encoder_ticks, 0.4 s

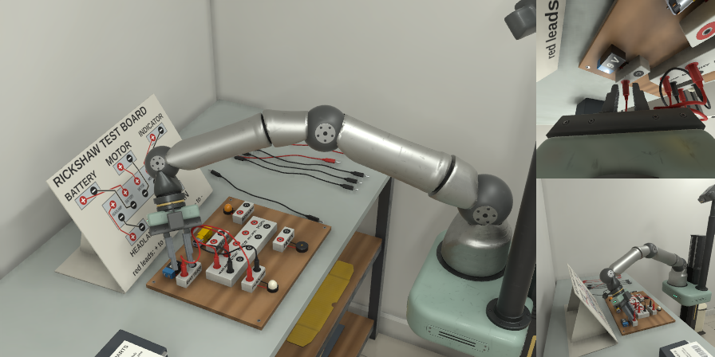R joints -14 62 20 49 17 84 -113, 595 359 60, -42 42 -81, -71 -71 0, 24. Torso joints 440. Camera -100 1265 1048, 39 -73 -56, -89 -46 -2
1884,2750,2273,2605,2238,3003,765,24,440

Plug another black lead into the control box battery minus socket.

1913,2665,2235,2689,2254,2970,785,24,440
